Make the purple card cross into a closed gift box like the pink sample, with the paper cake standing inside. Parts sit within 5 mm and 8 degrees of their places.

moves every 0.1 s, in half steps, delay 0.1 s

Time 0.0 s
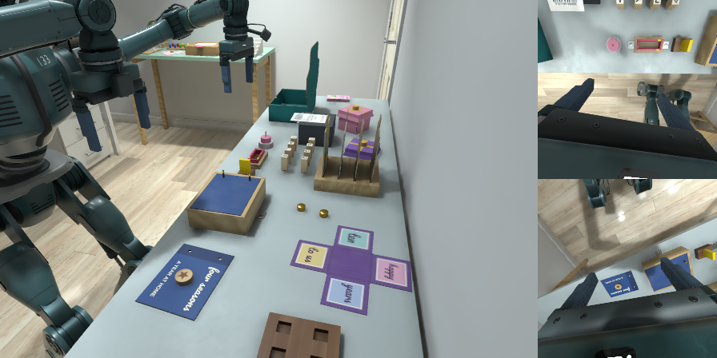C531 R429566398500600500547500589110e378521345 L478567495501600500454501411110e426529548

hold
B503498501
B509494503
B518489505
B528484508
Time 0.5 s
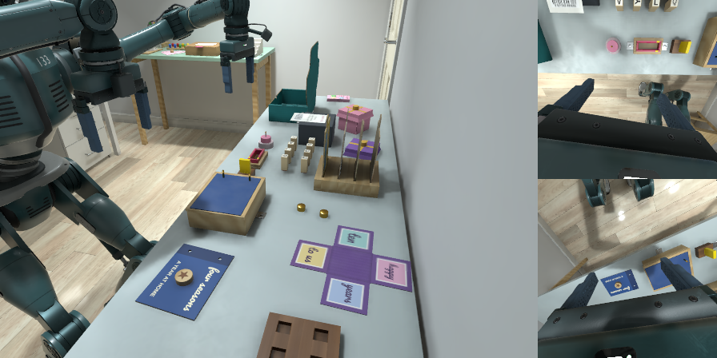C531 R432565395500600500546501589110e381521341 L480567492501600500455500411110e428529544

B536479510
B543475512
B548472514
B553469515
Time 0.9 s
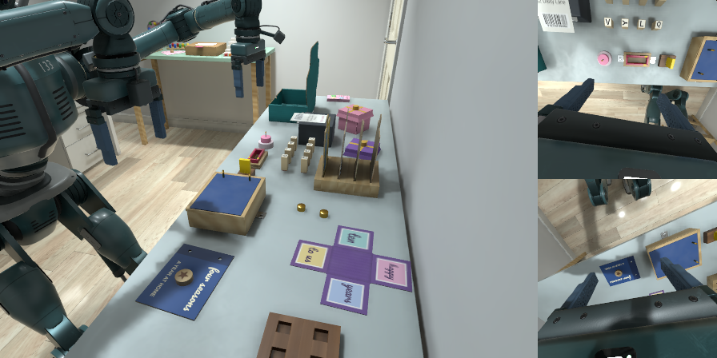C531 R443565382500600500543500590110e392521330 L488567481501600500457501410110e433529534

B556468516
B557467516
B556468516
B553469515
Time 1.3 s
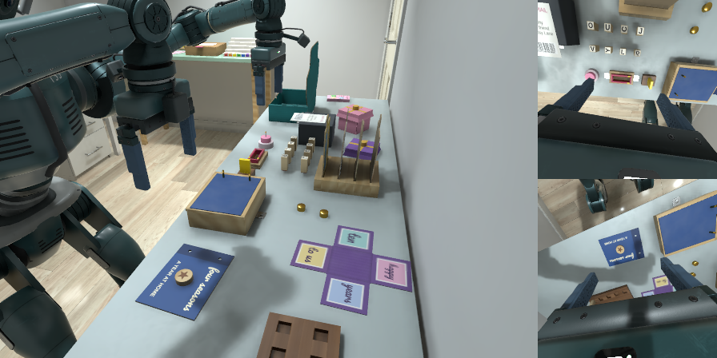C531 R462566363500600500539500592110e413521309 L502567464501600500462501408110e445529515

B550471514
B545474513
B539477512
B532481509
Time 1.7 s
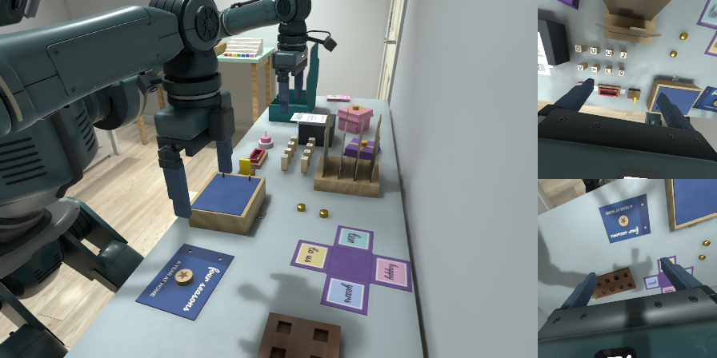C531 R480566348500600500535500594110e433521290 L515567450501600500466501406110e456529498

B523487506
B514492504
B506497502
hold
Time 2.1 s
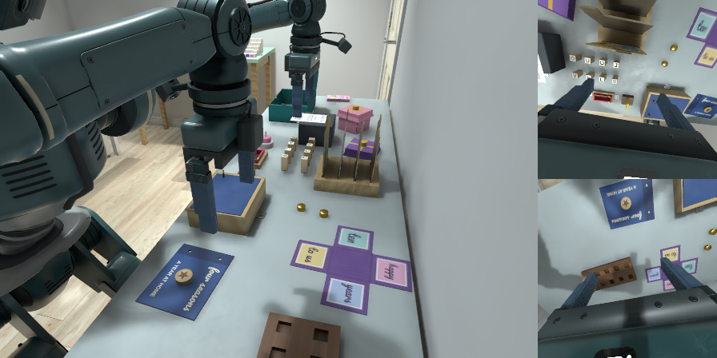C531 R487566341500600500533500594110e444521282 L521567445501600500468501405110e462529489

hold
hold
hold
R514510500504510503481 L497506483500498500460
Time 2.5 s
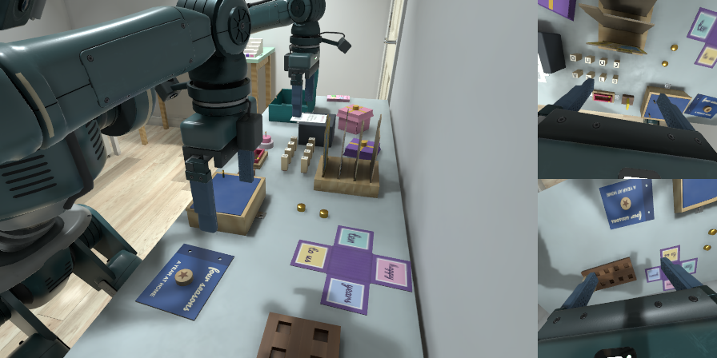C531 R487566342500600500533500594110e444521282 L520567445501600500468501405110e462529489

R528518502508522503500 L495514467500494500460
R536526502511530506500 L495520457500492500460
R538528502513532506500 L491520452500492500460
R540530502513534506500 L490522446500490500460
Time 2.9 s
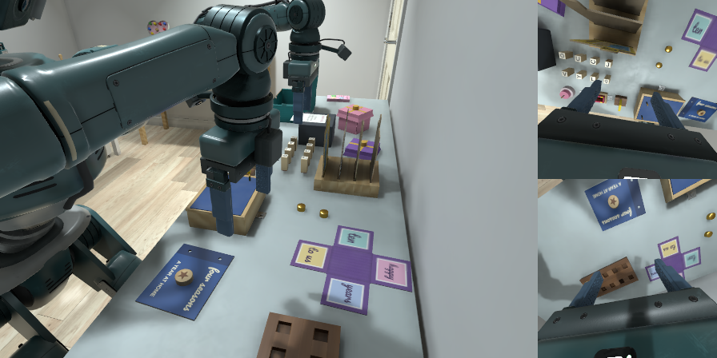C531 R493570342497600506549496587091e446524283 L519570437501600501472501404082e463528488

R540530504513534506500 L491526442500490500460
R538534502511534506500 L491530442500490500460
R536536502511534506500 L491534444498488500460
R536536504514534504500 L490536446498488500460
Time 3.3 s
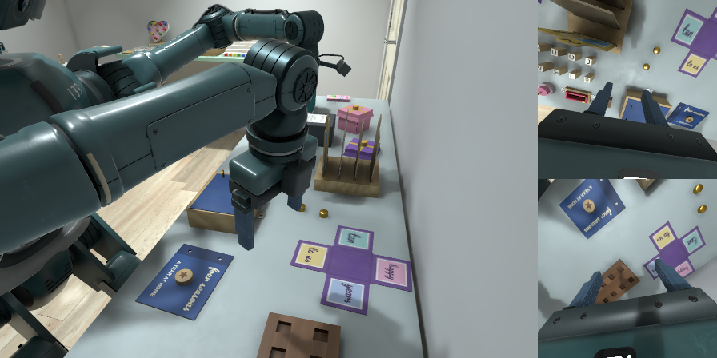C531 R503578342495598518573491568091e449532284 L517578423501600501481501402042e469526482

R534538503514534504500 L490538448500490500460
R532540503513534506500 L490538448500490500467
R532540503513534506500 L492540448498490500500
R532540503511534506500 L494542450498490500500
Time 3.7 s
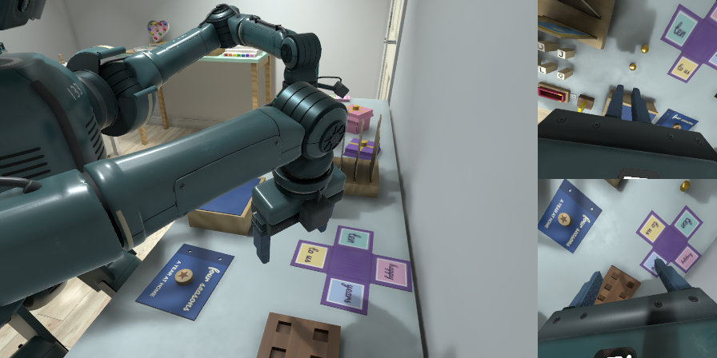C531 R509586343496596528587489549091e450537284 L515585413500600501488501401010e474525477

R532540503511534506500 L491542452500490500500
R532540503513534506500 L492544450500490500500
R532540501514534504500 L492544450500490500500
R532540501512534504500 L492542450500488500500
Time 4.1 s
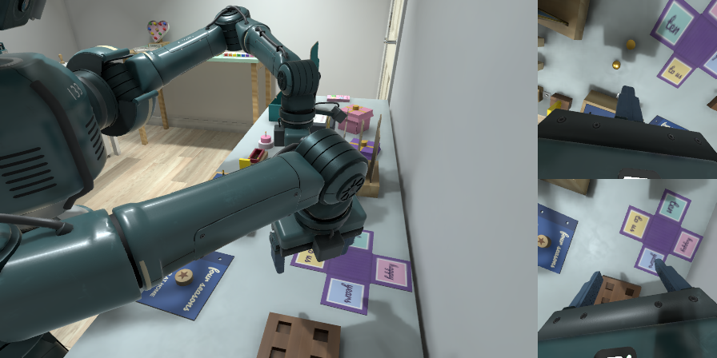C531 R516595344500593537597490523091e452544285 L513595402500600501496501400000e480525469

R532542501511534506500 L492542450498488500500
R532540501513534506500 L493542452498490500500
R532540501513534506500 L493542452500490500500
R534540501513534506500 L493536454500492500500e521504455
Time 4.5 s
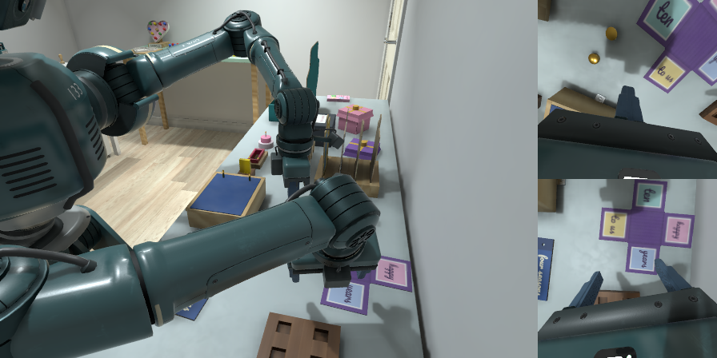C531 R524604344507589545600494496091e452551286 L511605391500600500505500400000e486527460

R532540503511532506500 L492532460500492500500e517502458
R528534500510528504500 L493530467498492500500
R522526501508524503500 L497524471498494500500
R514514500506514503500 L497514483
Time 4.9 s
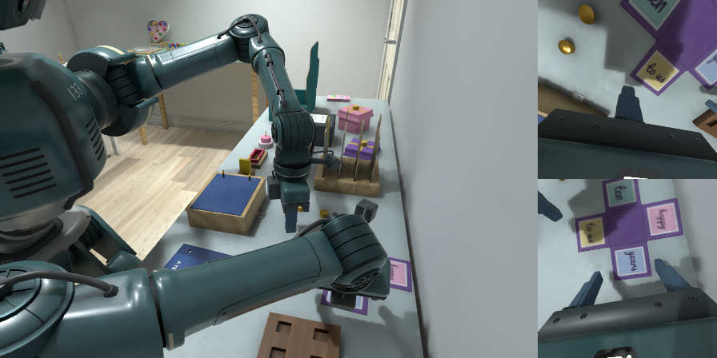C531 R530612344515586550596499473091e453557288 L509612382500600500511500401000e490529451

R504506499502504500500
R500500500
hold
R500502500
R500514502 L498498502
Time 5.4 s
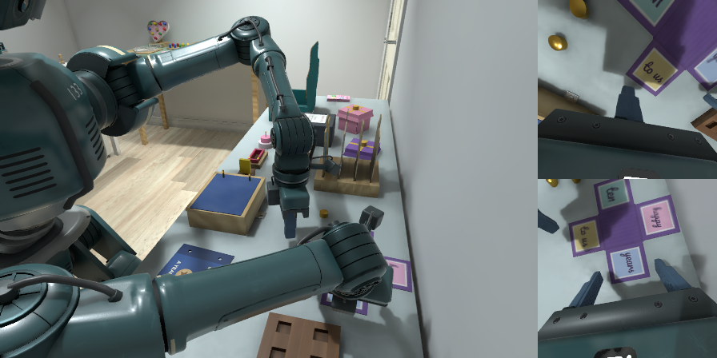C531 R531614344516585550595500469091e453558289 L509613381500600500511500401000e491529449

R498528502 L496496501500498500500
R498526502
R500516500
R502506500
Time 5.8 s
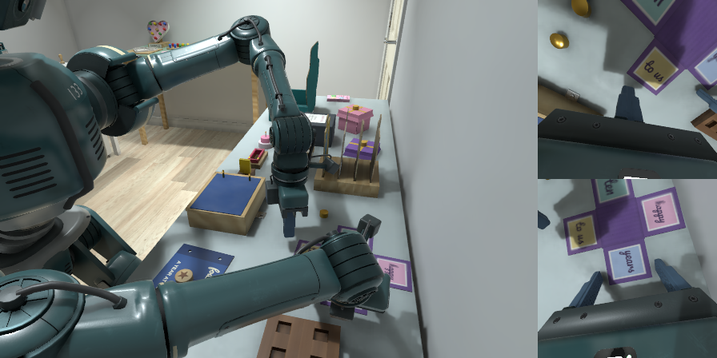C531 R531618345516585550595500469091e453561290 L508613381500600500512500401000e491529449

R502506500500500500482 L500504500
L502520500
L504534501
L504532499
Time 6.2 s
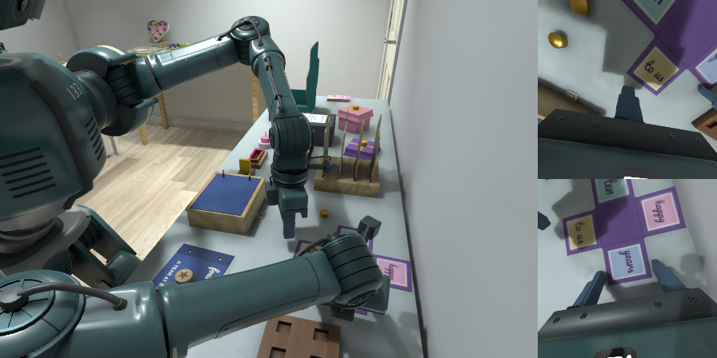C531 R531618345516585551595500469078e453561290 L508614381500600500512500401000e491530449

L504520499
L509508497
L515504496
L515500496
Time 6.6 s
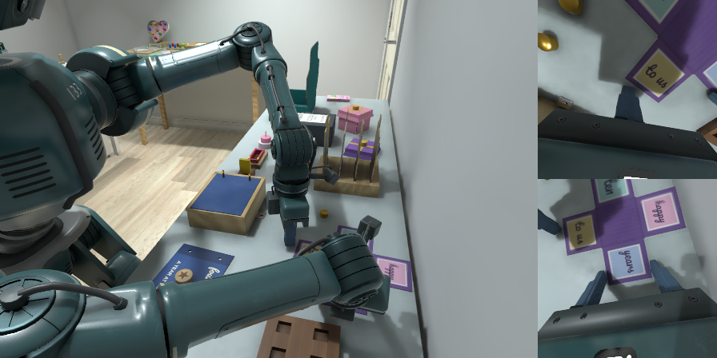C531 R531618345517585551595500469076e453561290 L509618381499600500512500401000e492533447

L512496498
L507486497
L505476497
L509466495e494478501
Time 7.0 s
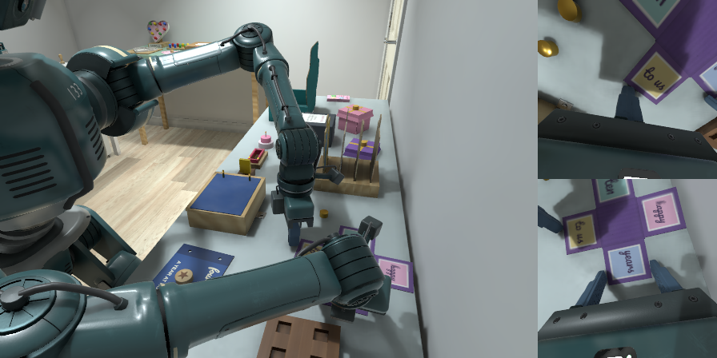C531 R531618344517585551595500468076e453561290 L511616381499600500512500401000e492532447

L513460494
L524456492
L532456487
L547466483
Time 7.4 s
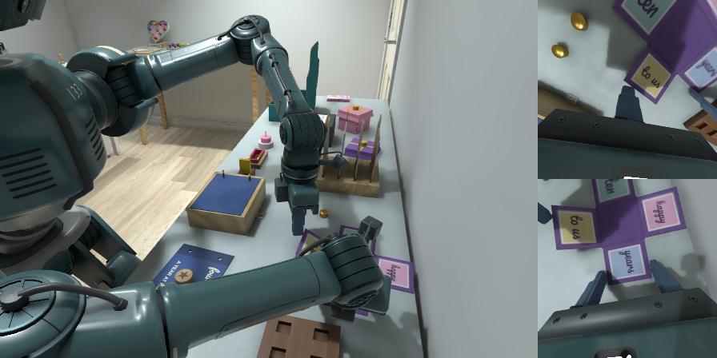C531 R531618344517585551595500468076e453561290 L514609380499600500512500401000e491529447

L558480481
L560498481
L558512481
L553524484e513522459
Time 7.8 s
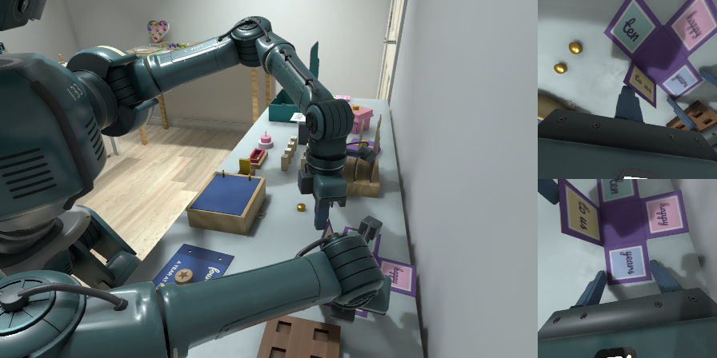C531 R531618344517585551595500468076e453561290 L525604376500600500512500401000e493530441

L545534487e510520461
L534538489e509526469
L526540492e508528475
L515536496
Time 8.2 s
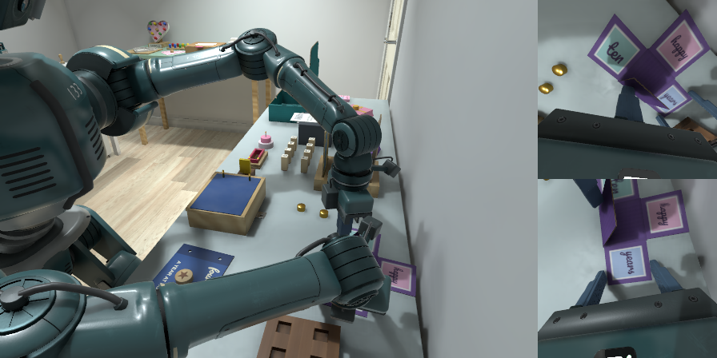C531 R531618344517585551595500469076e453561290 L535611373499600500512500401000e495535433

L506530499
L504516501
hold
hold
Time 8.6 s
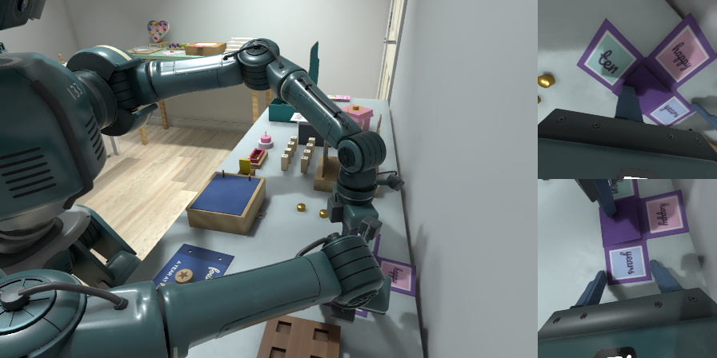C531 R531618345517585551595500469076e453561290 L537617372500600500512500401000e496539431

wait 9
L502500498502502500500
L509482495502508500500
L513462492500512500500
L496446497498508500500
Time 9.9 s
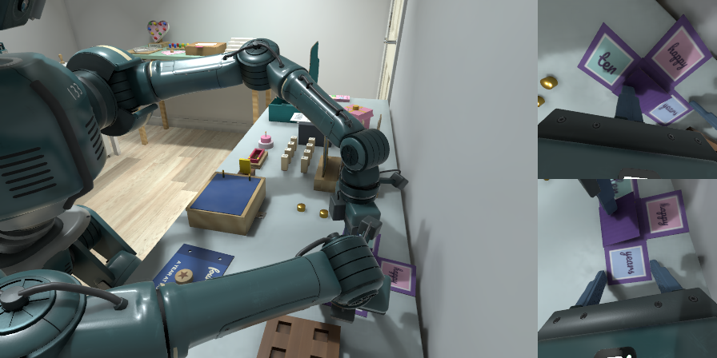C531 R531618345517585551595500469076e453561290 L538614371500600500508500400000e496538430

L474440508
L457436517e485450542
R496506501e500494498 L448440520500502500500
R487506504498504500500 L481464507500506500500
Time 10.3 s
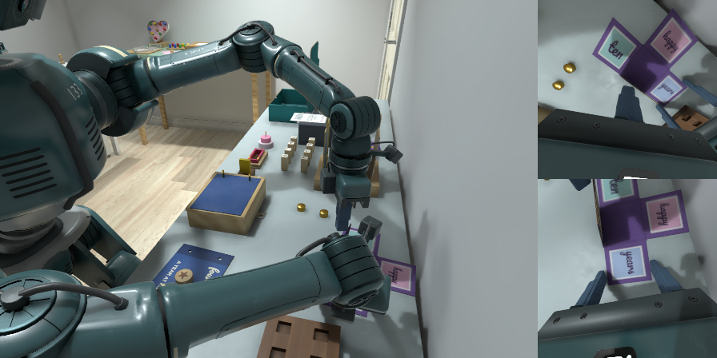C531 R531618345517584551595500469076e453561290 L531601374500600500505500400000e494531436

R476506508498510500500 L519490493502510502500
R468506509500516500500 L535506483502514502500
R462506512500518500500 L533510481500518500500
R453506517500520500500 L530514478500520500500
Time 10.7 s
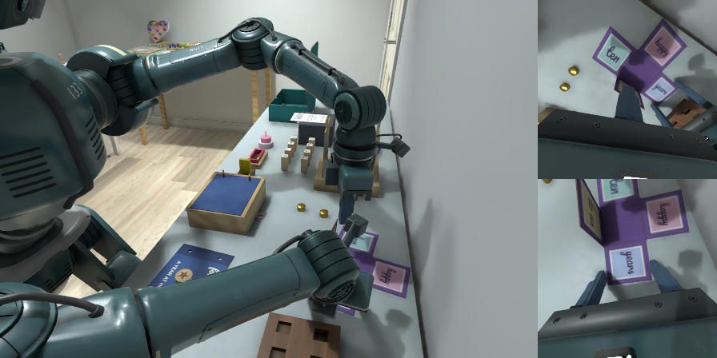C531 R526618346521585549592500460076e451558284 L535598372500600500496500400000e494529435

R448506520500522500500 L524520474500524500500
R444506521500524502500 L515524468500526500500
R442506523500526502500 L510528465500526500500
R444506523500526502500 L508532461500524498500
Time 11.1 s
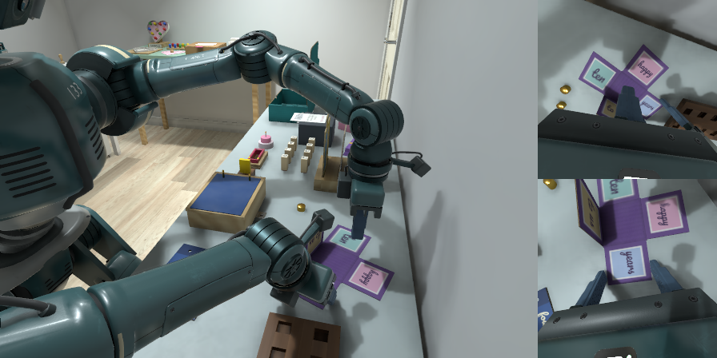C531 R515618351530584545583500445076e447552277 L539603366499600500478500402000e495534426

R448508522500524502500 L505532456500524498500
R452508521500522502500 L503530454500522500500
R458506520500518502500 L505528454498518500500
R467508517500514502500 L507528455498514500500
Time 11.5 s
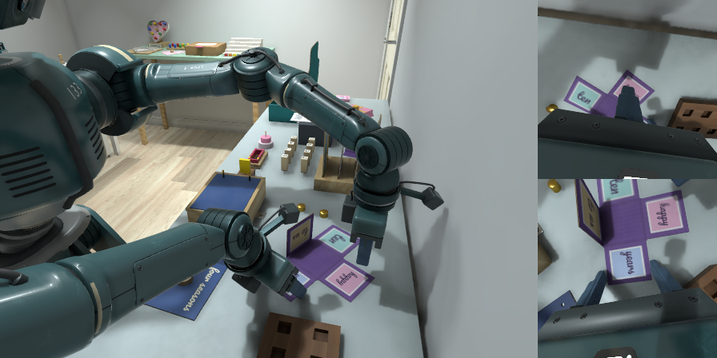C531 R505618355537584539572500431076e446545275 L540609356500600500461500408000e495540416

R473508514500512502500 L507526459500512500500
R483508507500508502500 L504516476
Re502496502 L501504492500502498500
hold
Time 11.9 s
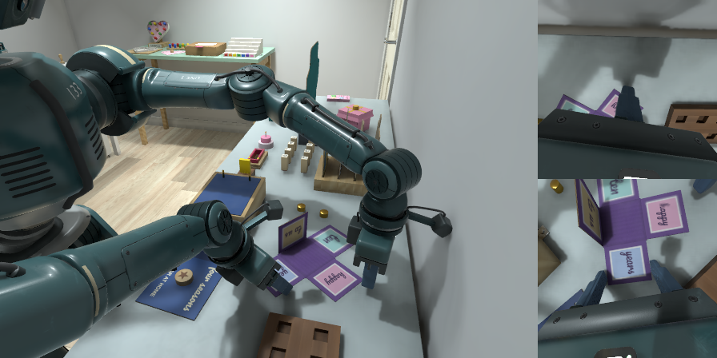C531 R500618357540584536567500426076e446544276 L541613349500600500455500411000e493546406

hold
hold
hold
L500516502
L500530502
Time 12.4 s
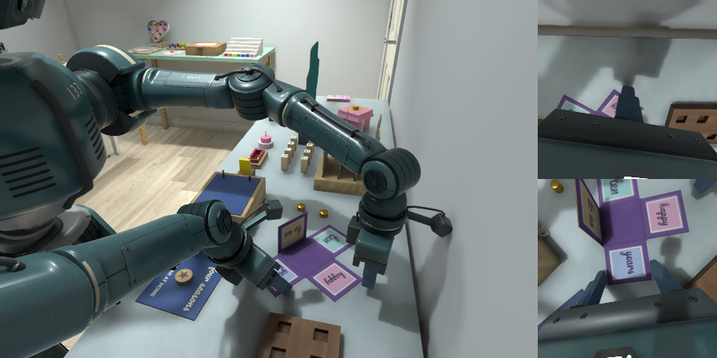C531 R500618357540584536567500426076e446544276 L541613349500600500455500411000e493546406

L498528502
L497516504
Re502502502 L494508509e502492512
L490506515
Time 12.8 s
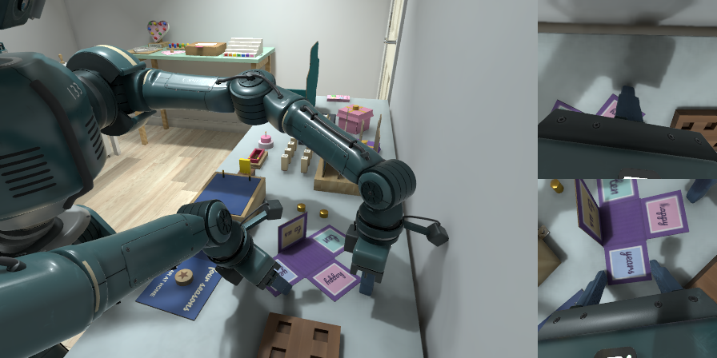C531 R500618357540584536567500426076e446544276 L541618349500600500455500411000e494548406

L490502513
L495498507
L497488504
L497476504
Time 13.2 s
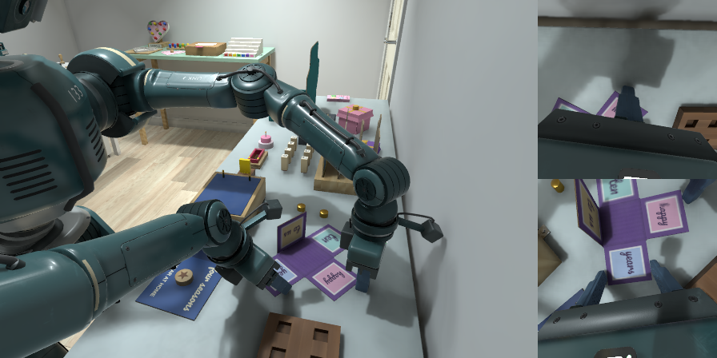C531 R500618358540584536567500426076e446544276 L539618351501600500455500411000e494546409

L495468505
L492464509
L485458516
L480458525
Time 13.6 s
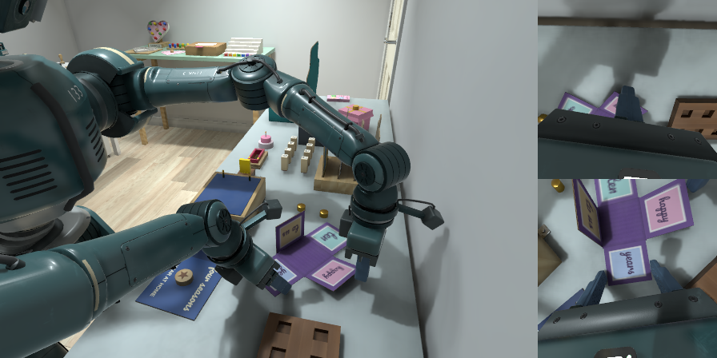C531 R500618358540584536567500426076e446544276 L538611352500600500455500411000e495542412

L472468536e501460555
L464482545500498502500
L460500546
L464514547
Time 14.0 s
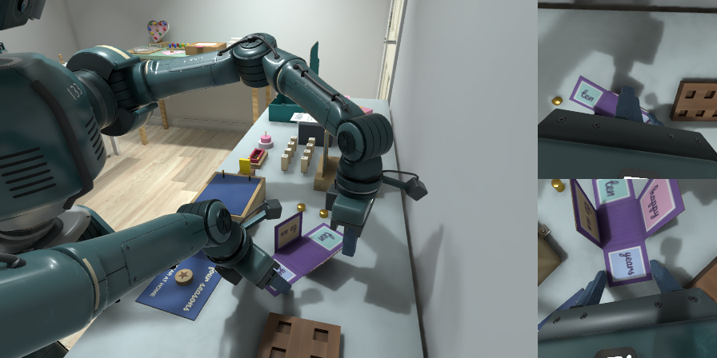C531 R500618358540584536567500426077e446543276 L532604360500600500455500411000e495534424

L469524542
L472534536
L477540529
L485540520e499508516
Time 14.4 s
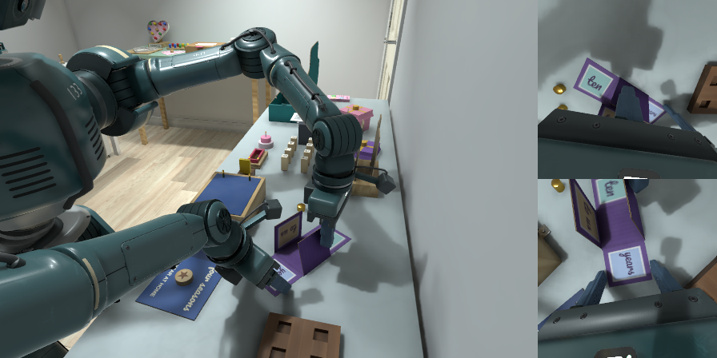C531 R500618358540584536567500426076e446543276 L525609369500600500455500410000e495534435

L492536511
L495528505
L500518502
hold
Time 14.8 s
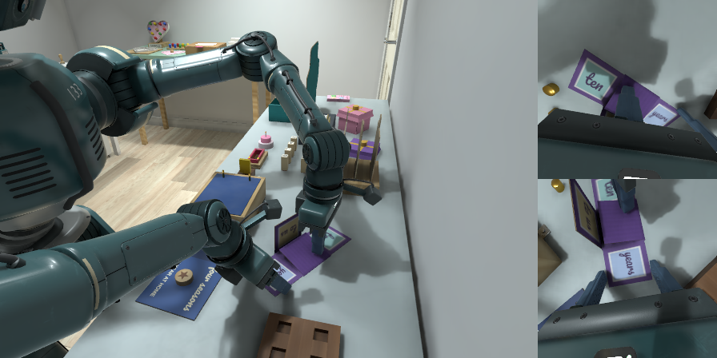C531 R500618358540584536567500426076e446543276 L522616372500600500455500410000e495536438

L502502500
hold
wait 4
L500498502
L495482507500494500500
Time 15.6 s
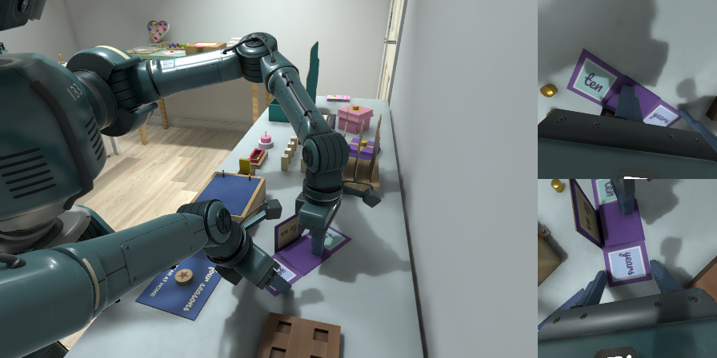C531 R500618358540584536567500426076e446544276 L522617372500600500455500410000e495536438

L491462509500490500500
L503446494500492500500
L520440477
L535438461e499474457
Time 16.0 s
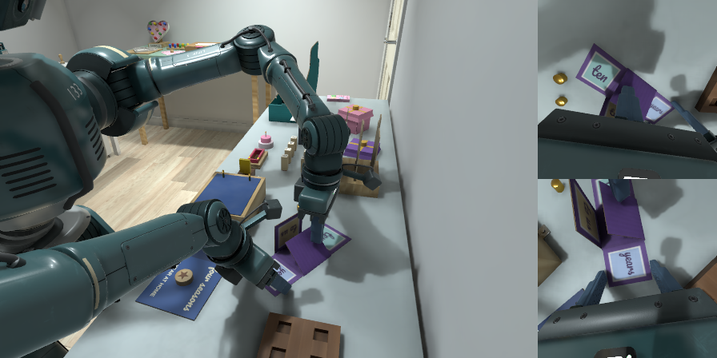C531 R500618358540584536567500426076e446543276 L522607372500600500460500408000e494533440

R502508498500500502509 L541442460500498500500
L536462488500490500500
L531488523500480500500
L533502548500472500500
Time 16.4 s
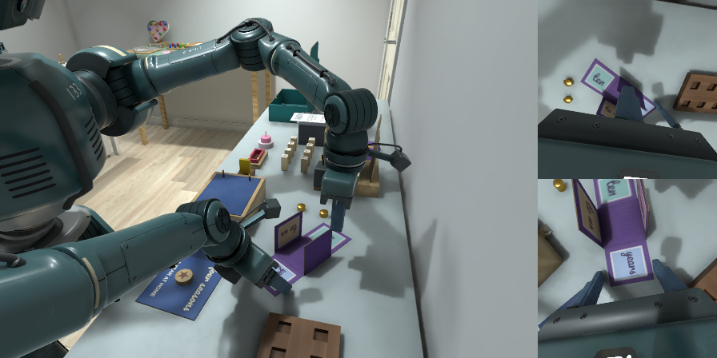C531 R499618358540584536567500426084e446543276 L530597368500600500465500406000e494529432

R505506495 L536504554500468500500
R505502495 L532510554500466500500
R507494495 L526516553500466500500
R510474500502502498500 L520526550500466500500e498504526
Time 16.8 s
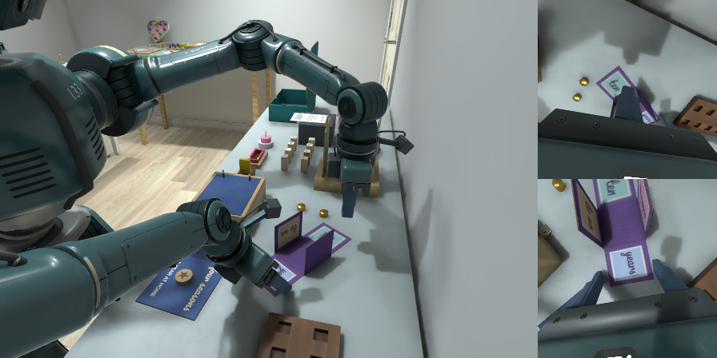C531 R500618358540585536567500426085e446543276 L537598379500600500489500401000e493530439

R513452508505500493489 L513534547502466500500
R516434515508500489500 L506542541500466500500
R521426520510500489500 L500548538500468500500
R534432530509500491500 L499544532500472500500
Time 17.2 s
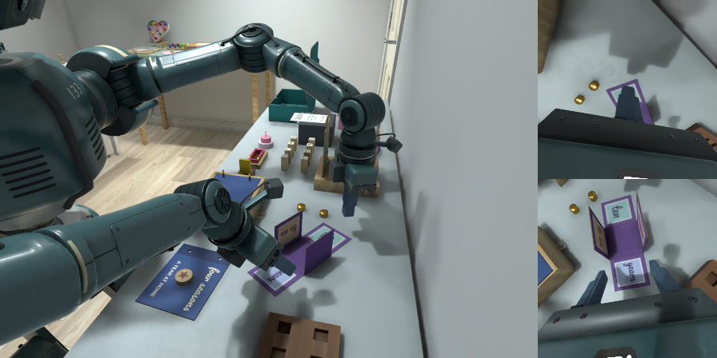C531 R503606360544580539567500426074e445540275 L539607389500600500516500401000e493533445

R544446539507500493500 L500534526500478500500
R542468539 L500518514500488500500
R533486532502500498500 L499506504
R518496517
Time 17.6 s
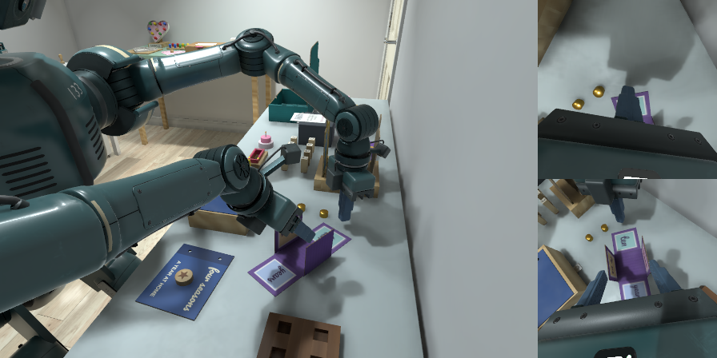C531 R511596368547577543567500426074e448537280 L539613394500600500529500404000e493535448

R505500505
hold
hold
R502512500 L498518498
R502524500 L498536498502502498500
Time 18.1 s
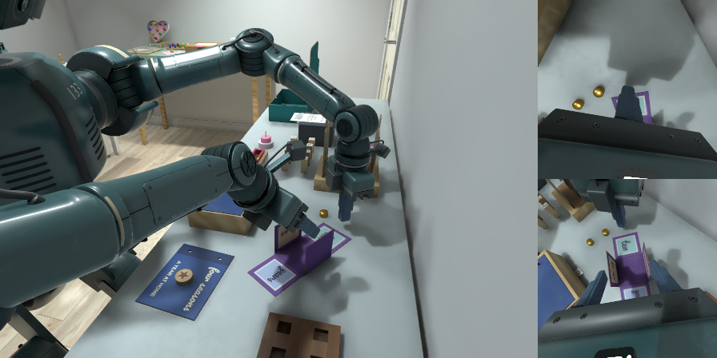C531 R513596369548577543567500426074e449538283 L539613394500600500529500404000e493535449

R502526500e503506505 L498532498
R500520500500502500504 L496518497500500500500
R498512500 L491508494
L487504490
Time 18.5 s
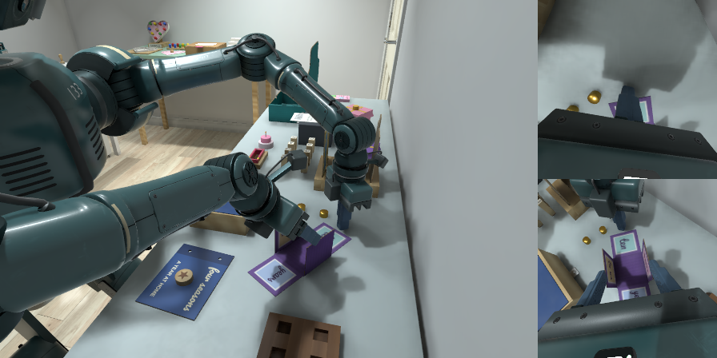C531 R514600369549576543566500425078e450539283 L539618393500600500528500404000e493538447

R498510500 L487502490e498492498
L493496493e499488496
L495488493
R498510502500500502500 L493478493498500502500
